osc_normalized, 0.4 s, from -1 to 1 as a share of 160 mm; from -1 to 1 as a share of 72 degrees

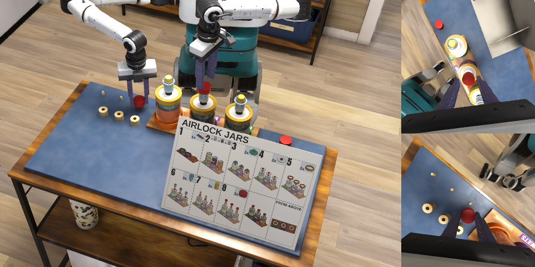R 360 -289 64, 0 0 -100, -22 98 0, 41. L 454 -56 259, 0 0 -100, 84 -54 0, 52. Base. Camera 1689 -67 1318, -69 0 -73, -4 100 4

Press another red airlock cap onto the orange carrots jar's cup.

[0.030, 0.052, 0.550, 0.000, 0.000, 0.000, 0.57, -0.132, 0.449, 0.158, 0.002, 0.000, -0.097, 0.11, 0.000, 0.000, 0.000]
